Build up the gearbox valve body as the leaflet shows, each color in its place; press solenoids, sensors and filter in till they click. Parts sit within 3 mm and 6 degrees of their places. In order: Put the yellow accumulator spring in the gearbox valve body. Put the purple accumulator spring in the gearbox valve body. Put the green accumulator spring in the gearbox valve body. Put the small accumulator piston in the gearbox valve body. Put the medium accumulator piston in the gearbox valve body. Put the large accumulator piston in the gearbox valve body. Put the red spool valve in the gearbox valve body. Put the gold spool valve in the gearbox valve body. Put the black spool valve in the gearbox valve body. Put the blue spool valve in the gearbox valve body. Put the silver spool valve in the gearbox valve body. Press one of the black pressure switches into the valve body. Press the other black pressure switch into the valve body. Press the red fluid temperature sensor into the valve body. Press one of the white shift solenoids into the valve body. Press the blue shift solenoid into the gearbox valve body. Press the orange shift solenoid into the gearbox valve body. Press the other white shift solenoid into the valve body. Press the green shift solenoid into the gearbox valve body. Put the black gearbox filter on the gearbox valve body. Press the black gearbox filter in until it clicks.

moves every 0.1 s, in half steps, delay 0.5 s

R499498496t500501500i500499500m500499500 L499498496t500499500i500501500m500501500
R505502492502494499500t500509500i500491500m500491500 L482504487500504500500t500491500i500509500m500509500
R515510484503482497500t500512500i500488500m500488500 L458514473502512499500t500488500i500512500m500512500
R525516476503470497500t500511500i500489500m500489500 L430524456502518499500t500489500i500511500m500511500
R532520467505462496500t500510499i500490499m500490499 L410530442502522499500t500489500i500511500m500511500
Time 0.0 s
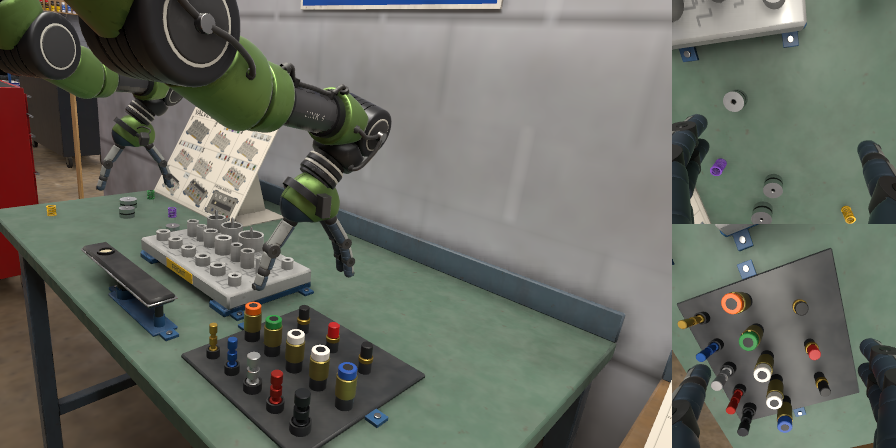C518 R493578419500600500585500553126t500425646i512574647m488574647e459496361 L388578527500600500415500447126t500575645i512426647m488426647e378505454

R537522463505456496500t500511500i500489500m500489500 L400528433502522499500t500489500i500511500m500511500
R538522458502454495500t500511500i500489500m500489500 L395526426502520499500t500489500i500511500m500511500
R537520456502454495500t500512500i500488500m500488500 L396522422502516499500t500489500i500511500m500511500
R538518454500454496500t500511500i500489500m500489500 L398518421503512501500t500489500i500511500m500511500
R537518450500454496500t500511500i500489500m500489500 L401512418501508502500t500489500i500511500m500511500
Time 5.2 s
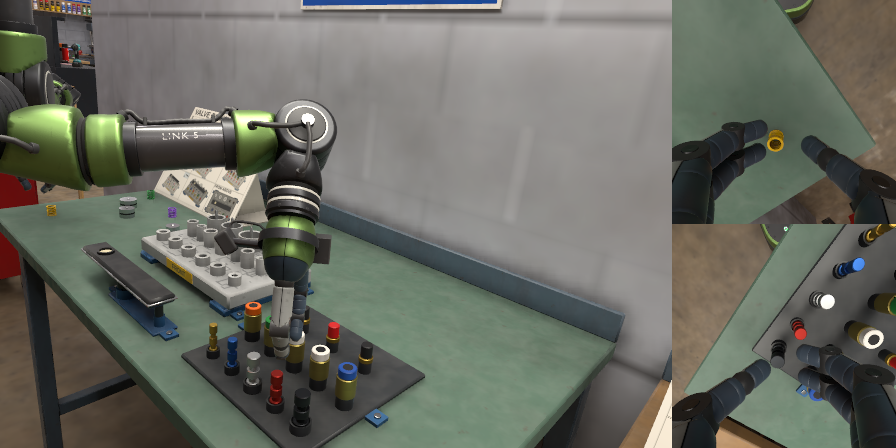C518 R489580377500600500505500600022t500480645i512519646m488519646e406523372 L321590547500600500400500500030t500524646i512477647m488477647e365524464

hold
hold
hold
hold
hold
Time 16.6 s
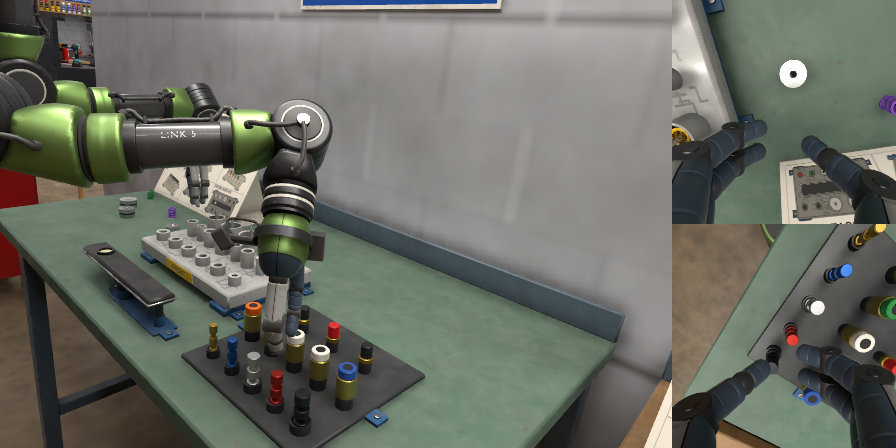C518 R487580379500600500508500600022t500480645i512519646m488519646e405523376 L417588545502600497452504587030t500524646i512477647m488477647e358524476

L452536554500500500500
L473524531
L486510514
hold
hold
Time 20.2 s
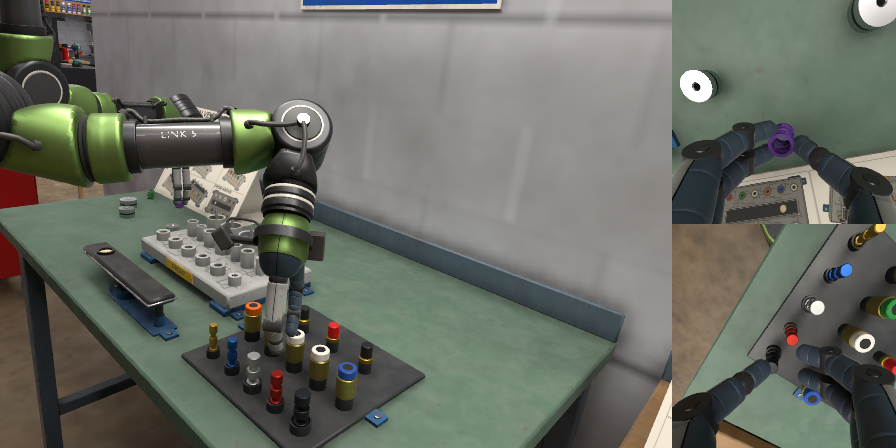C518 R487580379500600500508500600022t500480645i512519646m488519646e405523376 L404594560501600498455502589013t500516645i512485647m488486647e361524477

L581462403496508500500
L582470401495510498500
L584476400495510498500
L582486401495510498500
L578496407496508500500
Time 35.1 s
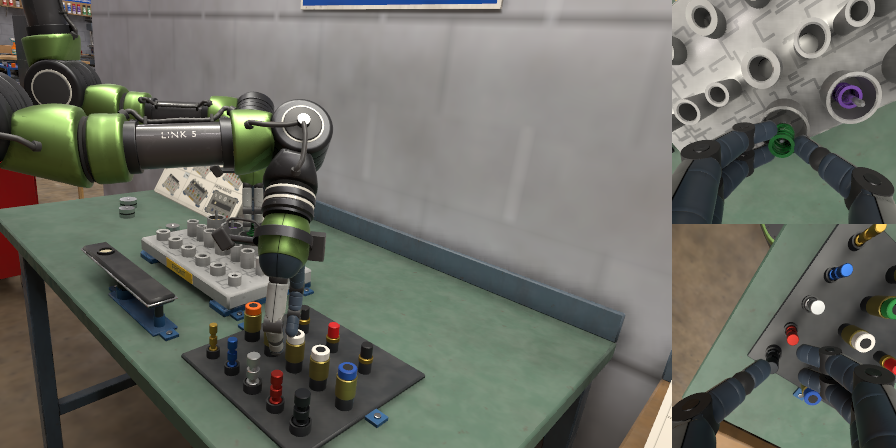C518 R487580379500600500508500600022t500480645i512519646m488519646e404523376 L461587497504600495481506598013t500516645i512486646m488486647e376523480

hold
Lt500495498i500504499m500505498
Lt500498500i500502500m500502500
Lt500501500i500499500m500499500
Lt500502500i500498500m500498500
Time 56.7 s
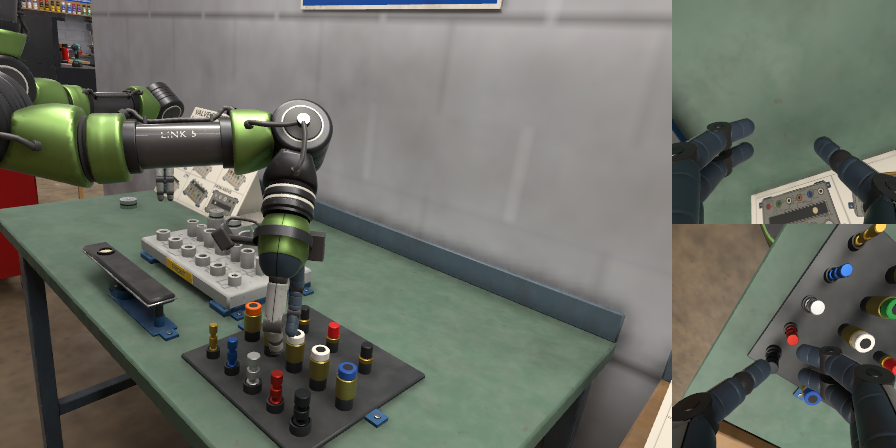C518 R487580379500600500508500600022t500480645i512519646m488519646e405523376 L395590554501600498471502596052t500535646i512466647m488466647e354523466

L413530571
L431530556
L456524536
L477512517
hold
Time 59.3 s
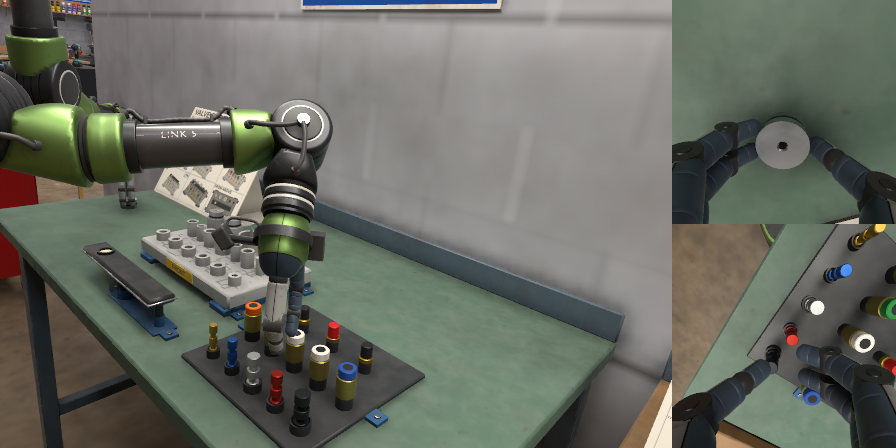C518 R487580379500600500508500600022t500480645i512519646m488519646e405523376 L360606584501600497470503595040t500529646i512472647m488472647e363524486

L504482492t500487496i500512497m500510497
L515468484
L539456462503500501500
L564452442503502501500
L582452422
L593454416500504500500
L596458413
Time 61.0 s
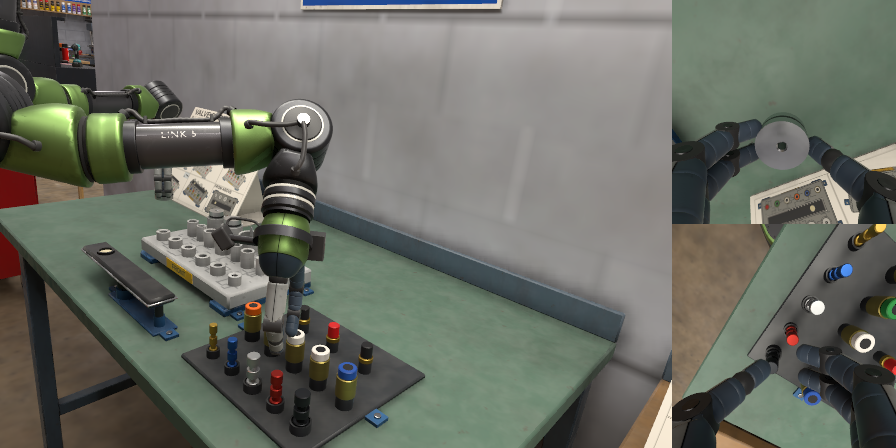C518 R487580379500600500508500600022t500480645i512519646m488519646e405523376 L398587551500600499474500596037t500527645i512473647m488473646e353523465

L603478410497504499500
L603482410497504499500
L602486408496504500500
L603490410
L603494410496504500500
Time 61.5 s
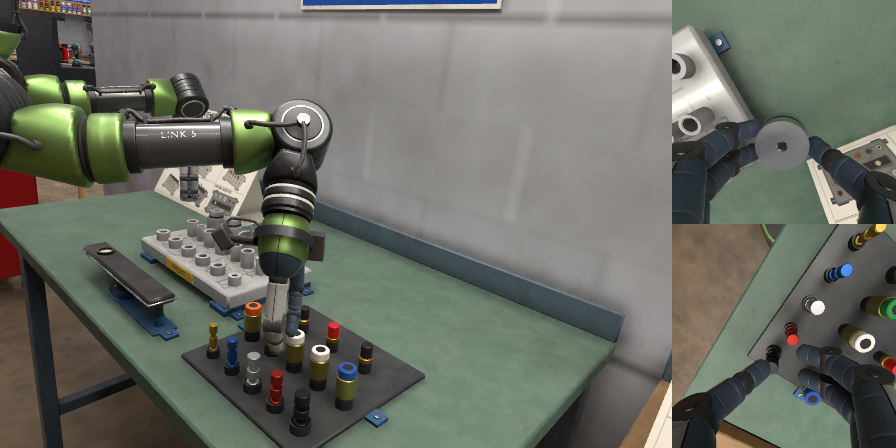C518 R487580379500600500508500600022t500480645i512519646m488519646e405523376 L420581532500600500476500597037t500527645i512473647m488473646e348523471

L601500411
L594504416
L578510430497502499500
L558514449
L531512469497502499500
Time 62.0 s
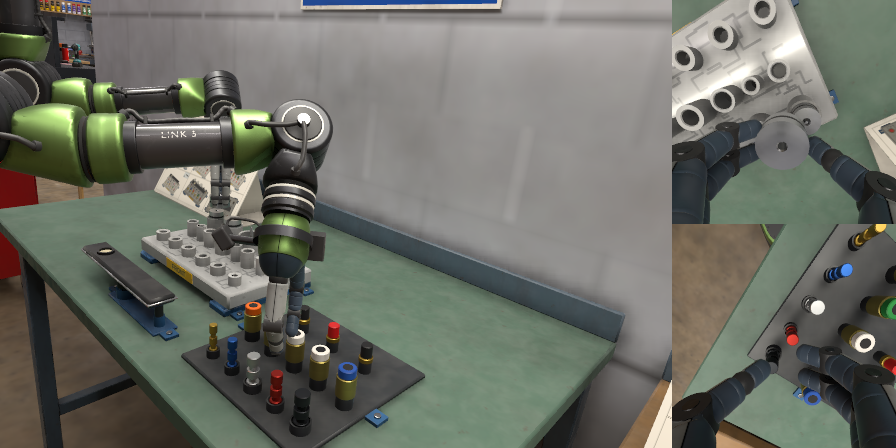C518 R487580379500600500508500600022t500480645i512519646m488519646e405523376 L442578513500600499478501598037t500527645i512473647m488473646e359524479

hold
hold
L500498500
hold
hold
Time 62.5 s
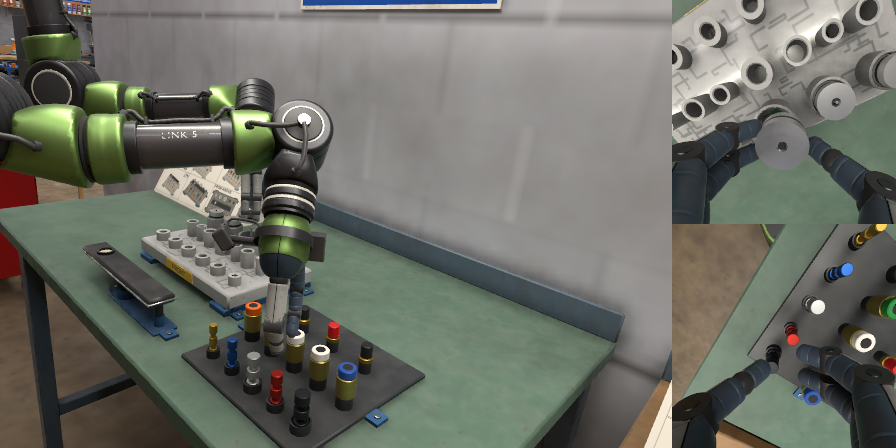C518 R488580379500600500508500600022t500480645i512519646m488519646e404523376 L460580498500600498480502598037t500527645i512473647m488473646e376523480

L500500500
L499504498497500499500
L497508499496500500500
L497512499
L498514501
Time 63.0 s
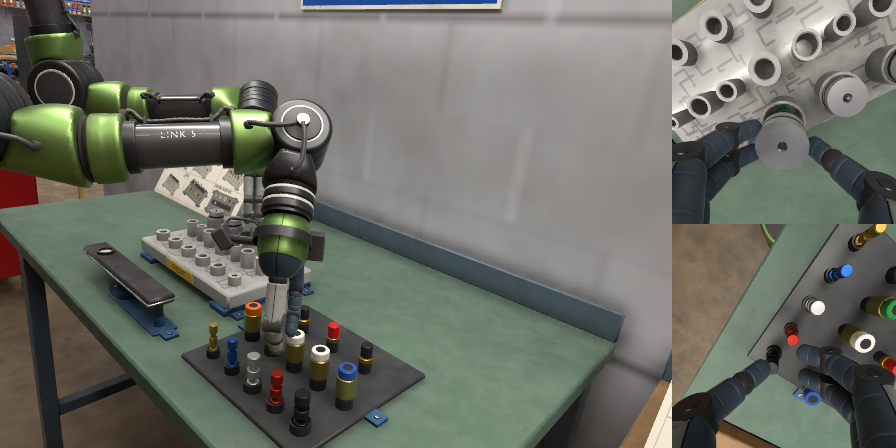C518 R487580379500600500508500600022t500480645i512519646m488519646e404523376 L461581497500600497480503598037t500527645i512473647m488473646e377523480

L498514501
L498512501
L497512499
L497512499
L498512501
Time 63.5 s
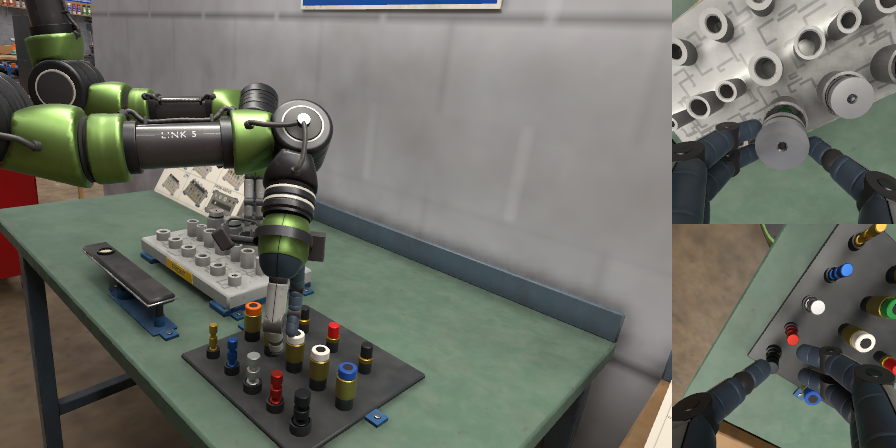C518 R487580379500600500508500600022t500480645i512519646m488519646e404523376 L461583497500600496481504598037t500527645i512473647m488473646e377523480

L498512501
L498512501
L498512501
L498512501
L500510500
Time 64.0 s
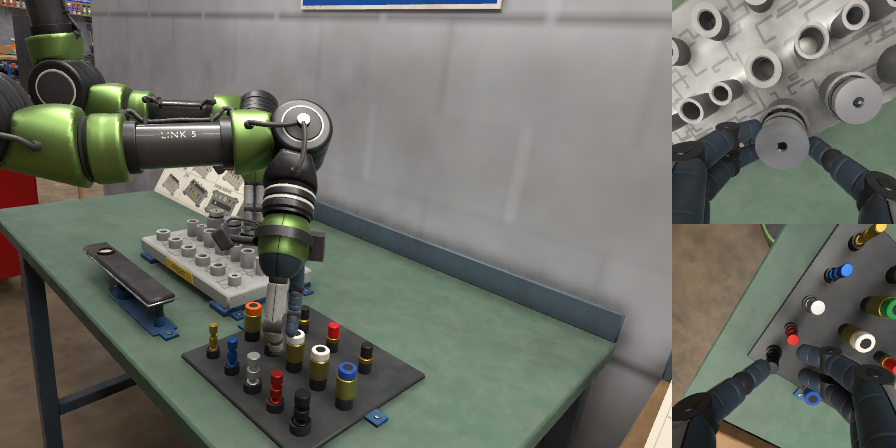C518 R487580379500600500508500600022t500480645i512519646m488519646e404523376 L461586497500600496481504598037t500527645i512473647m488473646e378523480

L500508500
L500498500
hold
hold
hold
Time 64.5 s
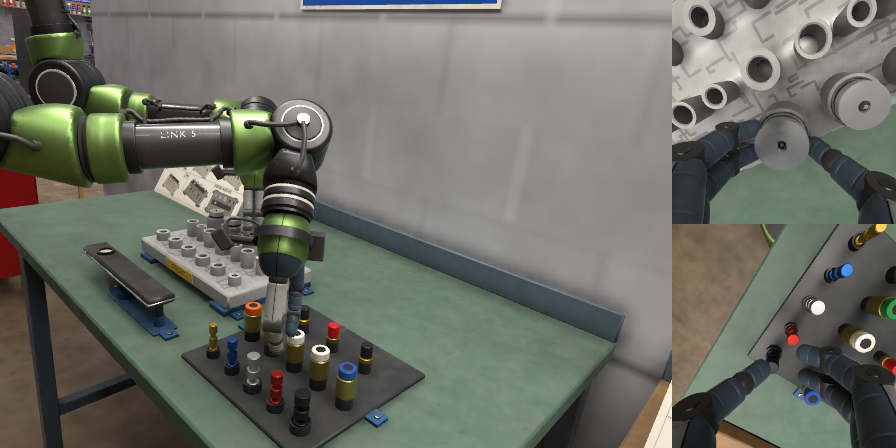C518 R487580379500600500508500600022t500480645i512519646m488519646e404523376 L461588497500600496480504598037t500527645i512473647m488473646e378523480

hold
hold
L500486500
L500470500
L500460500
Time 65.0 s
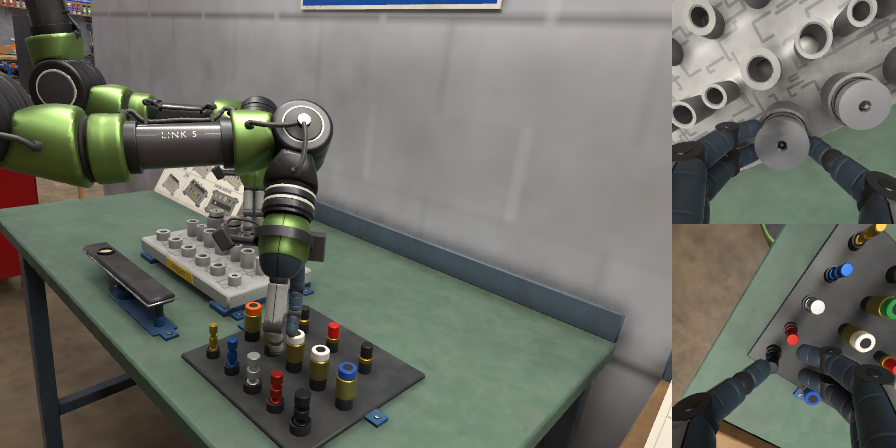C518 R488580379500600500508500600022t500480645i512519646m488519646e405523376 L461588497500600496480504598037t500527645i512473647m488474646e378523480

L498458501
L498470501
L497484499
L497494499
hold
hold
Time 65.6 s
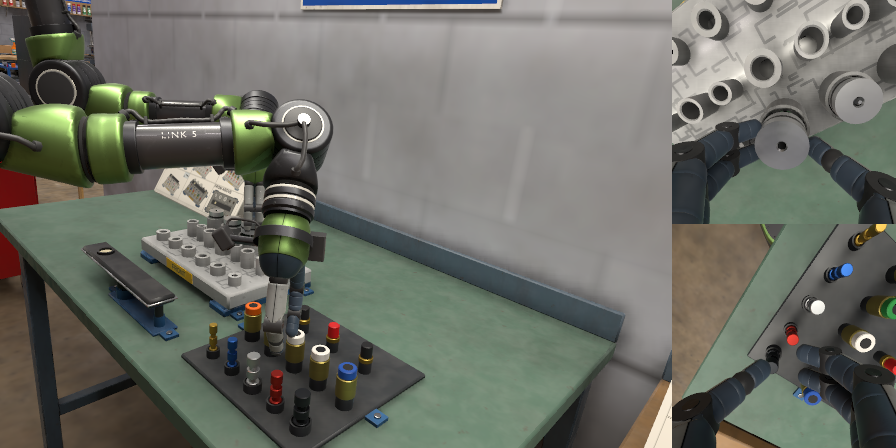C518 R488580379500600500508500600022t500480645i512519646m488519646e405523376 L461585497500600496480504598037t500527645i512473647m488473646e378523480

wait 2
L497502499500500504500
L498508501499500509500
L498512501t500488498i500513497m500510498
L496514501
L497512499
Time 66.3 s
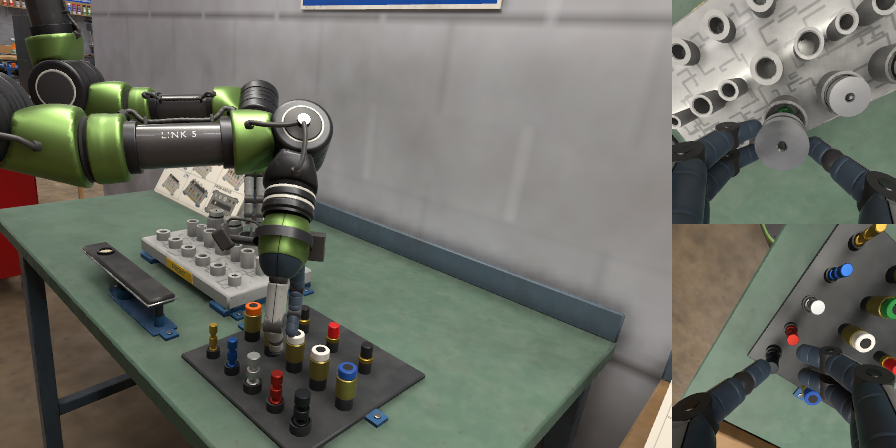C518 R488580379500600500508500600022t500480645i512519646m488519646e404523376 L461581497500600496480504598037t500527645i512473647m488473646e378523480

L497512499
L497512499
L498512501
L498512501
L498512501
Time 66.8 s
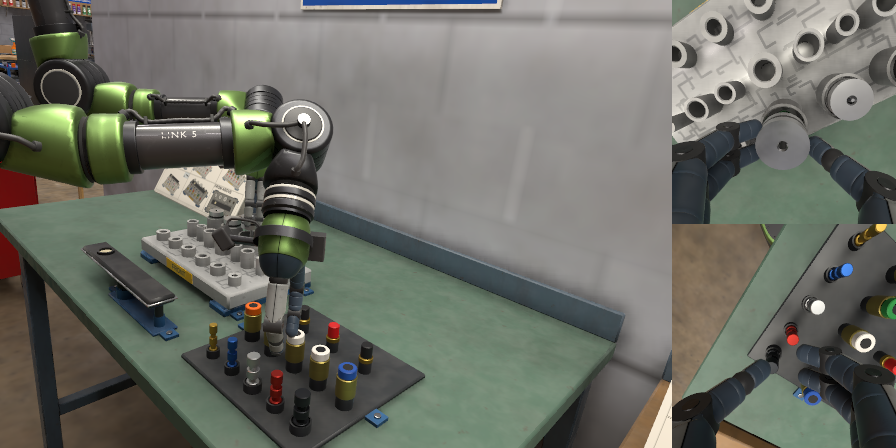C518 R488580379500600500508500600022t500480645i512519646m488519646e404523376 L461583497496600495480504598037t500528645i512473647m488474646e380523480

L498512501
L498512501
L498512501
L497512499
L497508499
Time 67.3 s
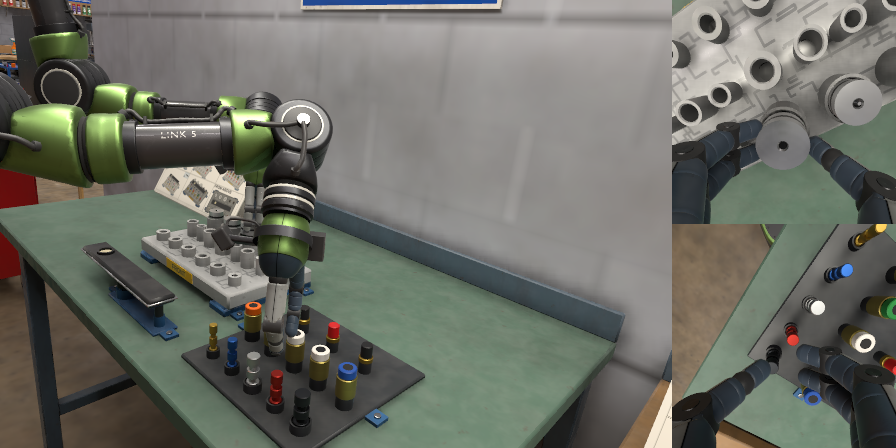C518 R487580379500600500508500600022t500480645i512519646m488519646e404523376 L461586497496600495480504598037t500528646i512473647m488474646e380523480

hold
hold
L498502501t500490497i500509497m500507498
Lt500497499i500503499m500502499
Lt500501500i500499500m500499500
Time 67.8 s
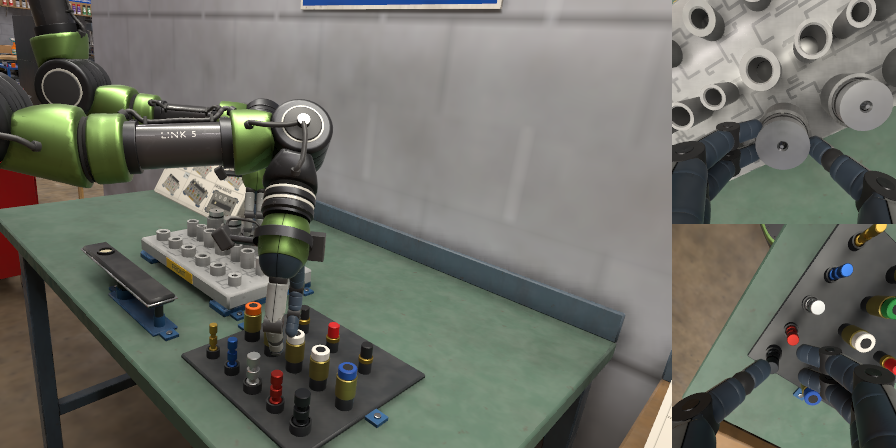C518 R487580379500600500508500600022t500480645i512519646m488519646e404523376 L461589497496600495480504598037t500528646i512473647m488474646e380523480

Lt500502500i500498500m500498500
Lt500503500i500497500m500497500
Lt500504500i500496500m500495500
Lt500507500i500494500m500492501
Lt500505500i500496500
Lt500503500m500496501
Lm500499500
R498502501 L498494501
R496524506502500499500 L501472502
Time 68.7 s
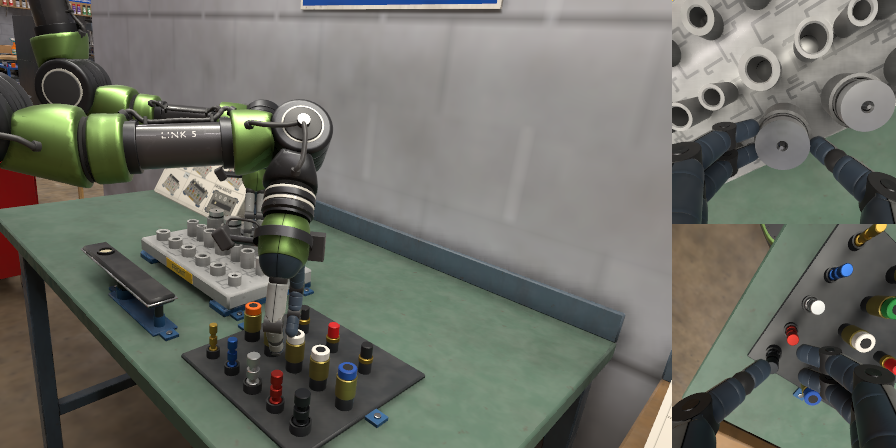C518 R488580379500600500508500600022t500480645i512519646m488519646e404523376 L461590497496600495480504598044t500531646i512470647m488471646e380523480

R495548510504498500500 L507448506
R494562513508498499500 L529426519502498499500
R495558510510498498500 L551416534502494499500
R496538506508500499500 L571414546504492499500
L582416555503492497500
L586420559503492497500
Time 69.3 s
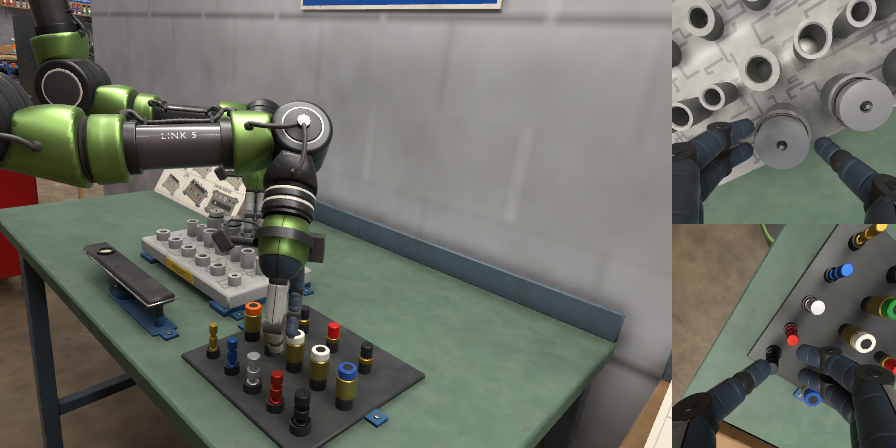C518 R487581379500600501508499600022t500480645i512519646m488519646e404523376 L461588497496600495480504598053t500536646i512466647m488466647e380523480

L588422559504492499500
L588422559504490499500
L588422559504490499500
L589422561503490497500
L589420561501492497500
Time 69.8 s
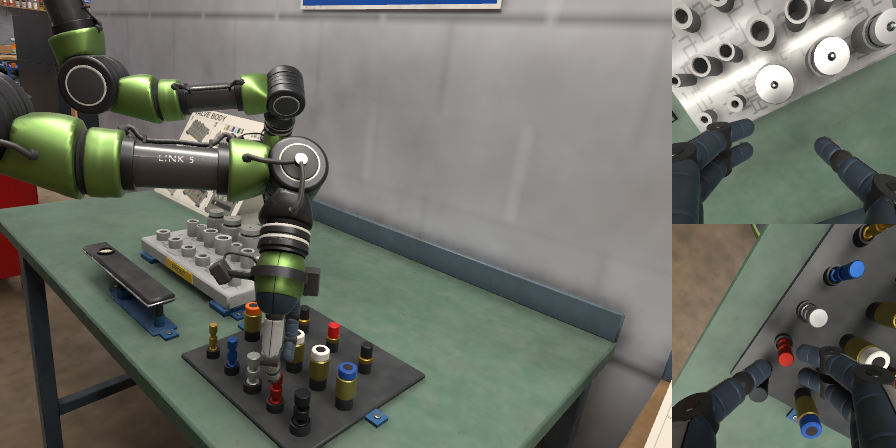C518 R487592381500600506507494600022t500480645i512519646m488519646e404523376 L472572504498600497477503597053t500536646i512466647m488466647e391520482

L589420561501492497500
L588422559502492499500
L588424559502492499500
L586426558502492499500
L572436550501492497500
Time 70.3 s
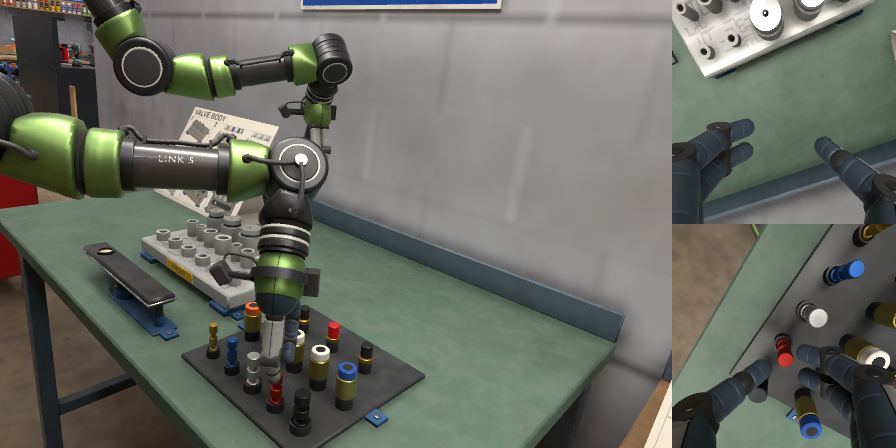C518 R487592381500600506507494600022t500480645i512519646m488519646e404523376 L492555517499600499470501595053t500536646i512466647m488466647e413510488

L556448541501494497500
L533468524
hold
hold
hold
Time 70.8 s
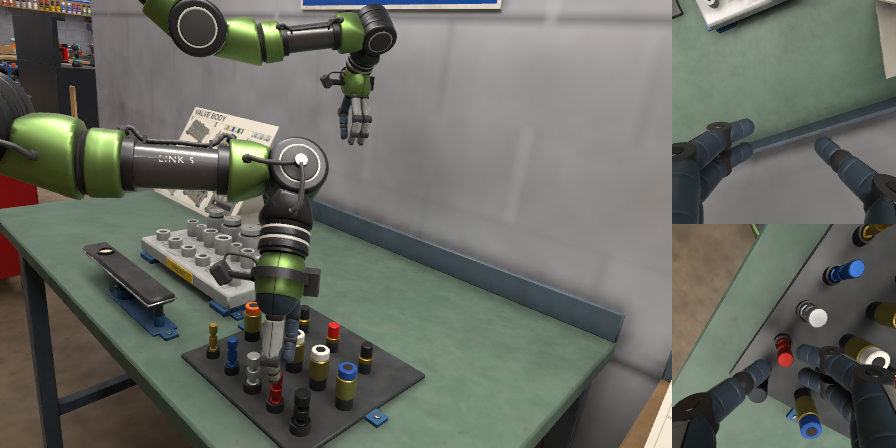C518 R487592381500600506507494600022t500480645i512519646m488519646e404523376 L512539530499600499464500593053t500536646i512466647m488466647e434489496

hold
L497498499
R500502500
R499510498
R499520498
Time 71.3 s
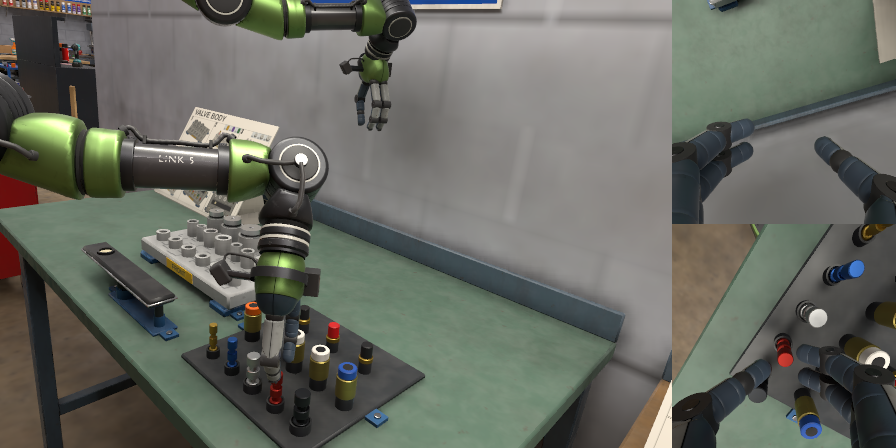C518 R487592381500600506507494600022t500480645i512519646m488519646e404523376 L520532536500600500462500592053t500536646i512466647m488466647e442477499

R499526498
R499526498
R497518499
R497508499
hold
Rt500503500i500496500m500496500
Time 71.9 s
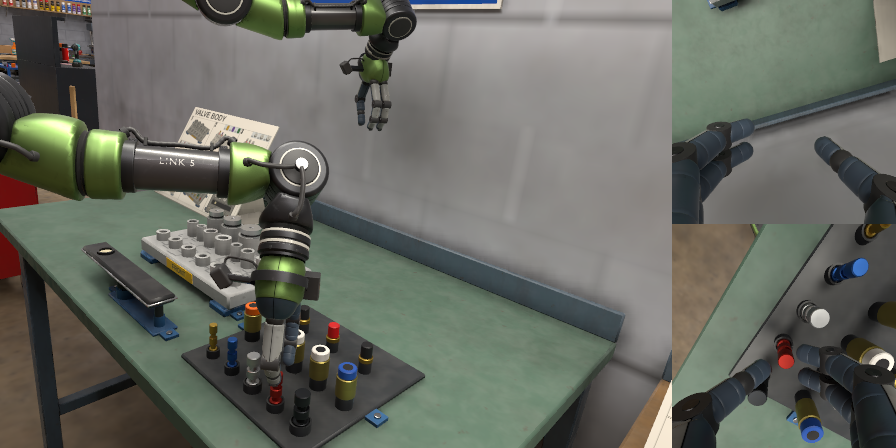C518 R487593381500600506507494600022t500480645i512519646m488519646e404523376 L520532536500600500462500592053t500536646i512466647m488466647e442477499

Rt500504500
Rt500504500i500495500m500495500
Rt500504500i500495500m500495500
Rt500504500i500495500m500495500
Rt500504500i500495500m500495500
Rt500504500i500495500m500495500
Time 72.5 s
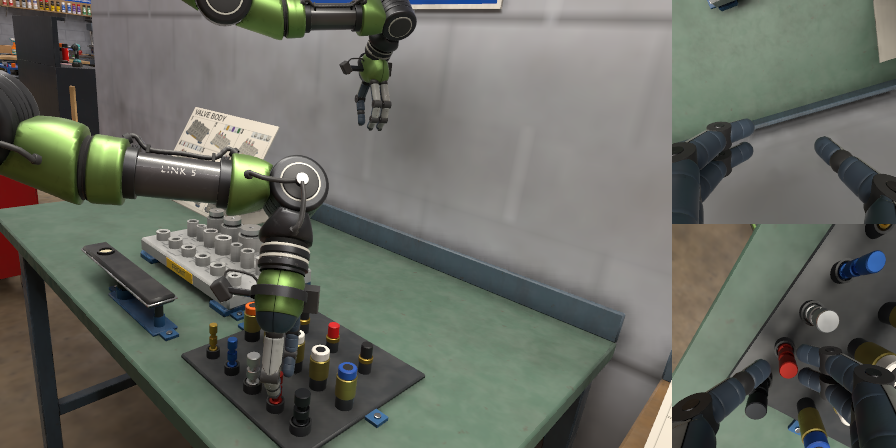C518 R487597381500600506507494600022t500480645i512519646m488519646e405523376 L520532536500600500462500592053t500536646i512466647m488466647e442477499

Rt500499500i500499500m500495500
Rt500503499i500498499m500498499
Rt500507497i500495498m500496498
Rt500510496i500493497m500495497
Rt500507497i500495498m500496498
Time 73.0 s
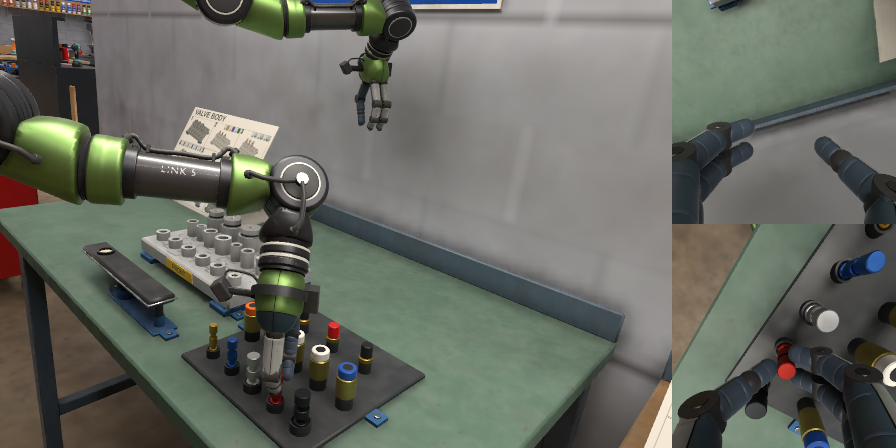C518 R487597381500600506507494600009t500486645i512512647m488512647e405523376 L520532536500600500462500592053t500536646i512466647m488466647e442477499

R498494501t500507498i500494498m500495498
R498476501500498500500
R496454508500496500500m500494498
R494438530499486498500
R489432557497474497500
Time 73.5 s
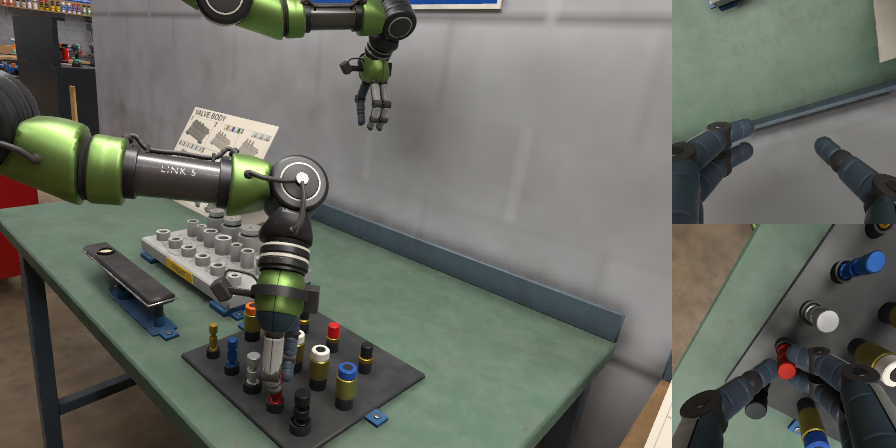C518 R487597381500600506507494600006t500487645i512511647m488510647e405523376 L520532536500600500462500592053t500536646i512466647m488466647e442477499

R481438582497462497500t500507497i500494497
R476446595497456497500t500508496i500493497m500493497
R467458600497454499500t500509496i500492497m500492497
R463464601497454499500
R459472603497454499500
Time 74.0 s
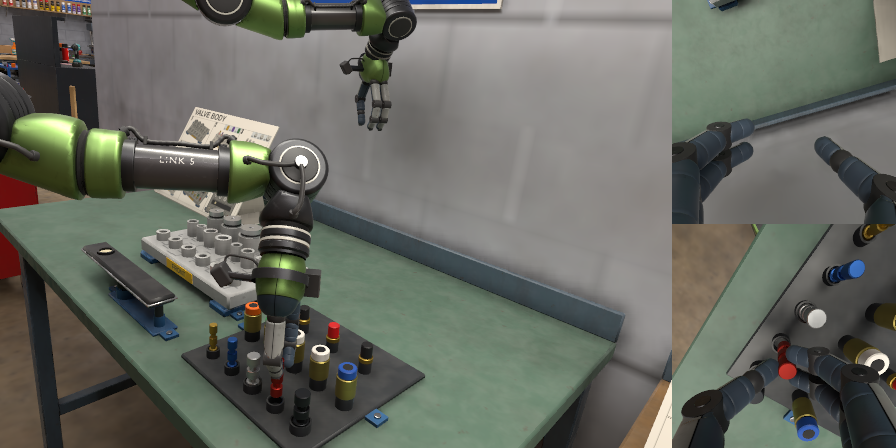C518 R487591383501600506504494600005t500488645i512510647m488510647e404523376 L520532536500600500462500592053t500536646i512466647m488466647e442477499

R456476604497452499500
R450480606498452501500
R446482608498452501500
R444484606500454500500
R442488607500454500500
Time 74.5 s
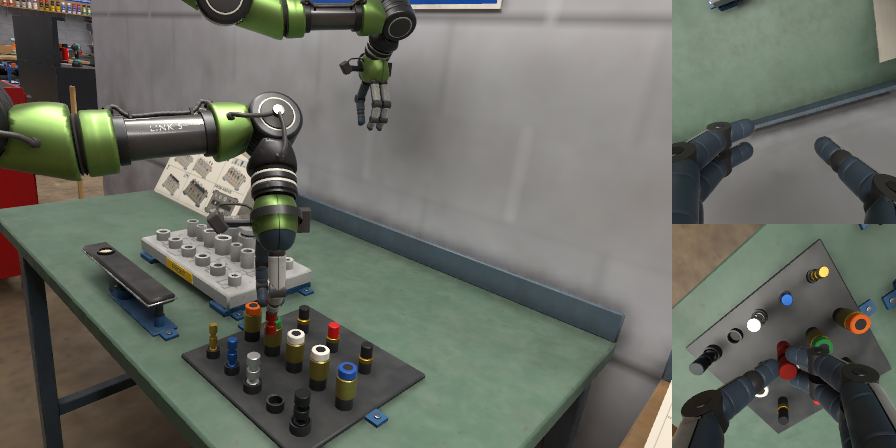C518 R482580403501600503473497596004t500488645i512510646m488510647e399523378 L520532536500600500462500592053t500536646i512466647m488466647e442477499

R437490607501454502500
R436492609499452503500
R434492610499452503500
R434494610501452502500
R433496611501454504500
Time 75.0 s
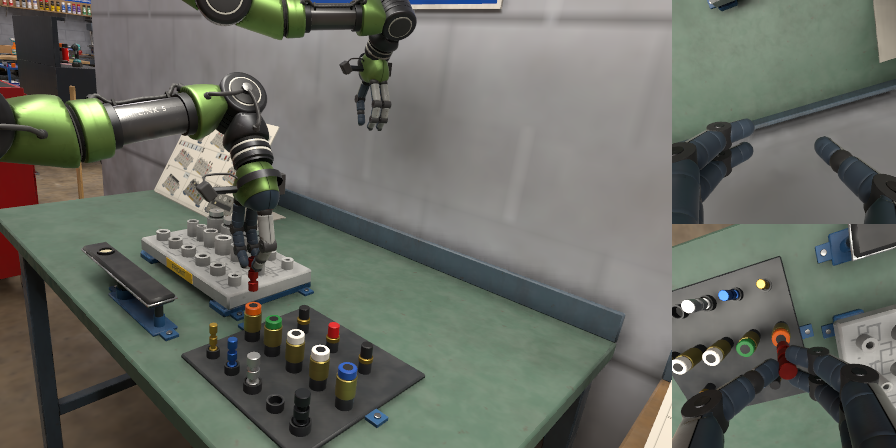C518 R473576423501600501444500583004t500488645i512510646m488510647e397523381 L520532536500600500462500592053t500536646i512466647m488466647e442477499

R431498613501454504500
R431498613501454504500
R431500613501454504500
R432500615501452504500
R434502614501452504500
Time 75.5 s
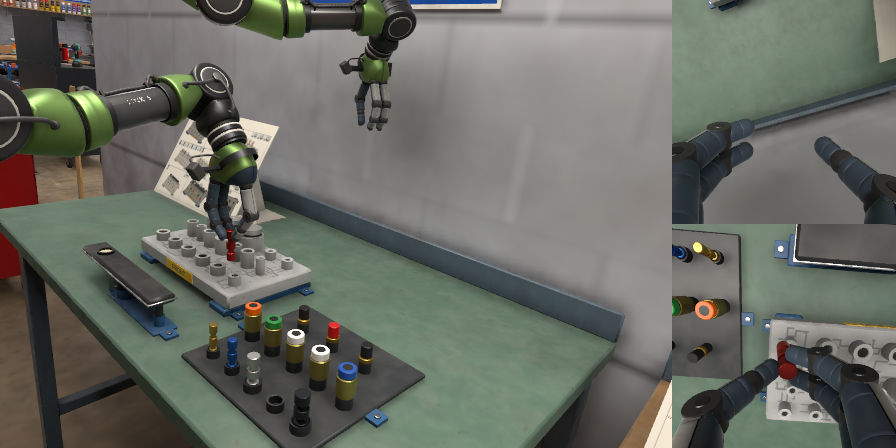C518 R458574450500600500416500555004t500488645i512510646m488510647e396523387 L520532536500600500462500592053t500536646i512466647m488466647e442477499

R437502616501454504500
R438504615504454505500
R442506614504454505500
R448508607504456505500
R459510590503464503500m500491496
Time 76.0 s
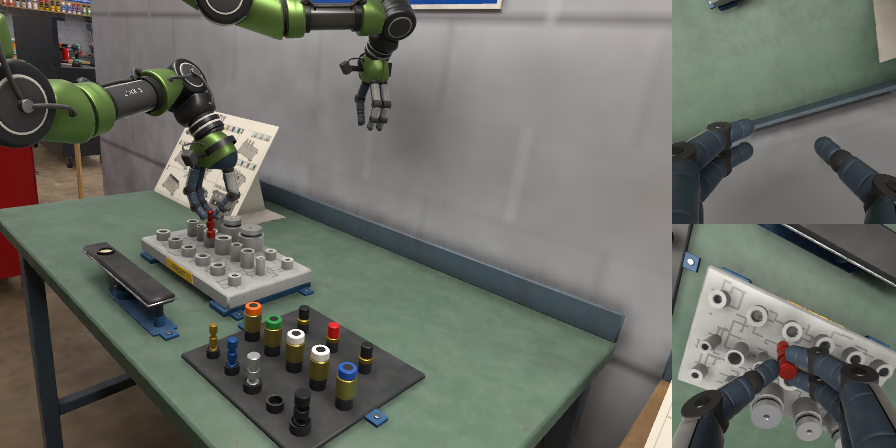C518 R443574475498600499403498523004t500488645i512510646m488510647e397520398 L520532536500600500462500592053t500536646i512466647m488466647e442477499

R470512567503474501500
R482508539503484501500
hold
hold
hold
